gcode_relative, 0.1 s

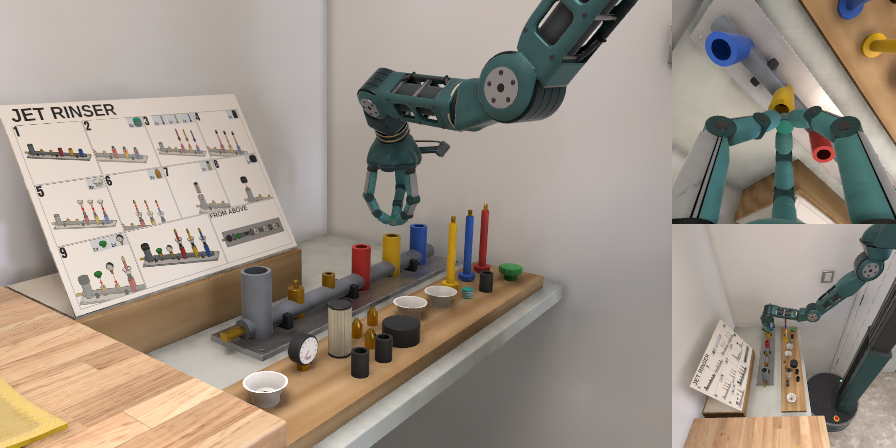R 598 12 105, 4 -6 -100, -63 77 -8, 12, tips 0 -13 151, 12 7 151, -13 7 151. Base. Camera -339 673 382, 84 -48 -25, -50 -87 0

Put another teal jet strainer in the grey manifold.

G91 G1 X-0.2 Y0.0 Z-1.6 A0.0 B0.0 C0.0 S9.0
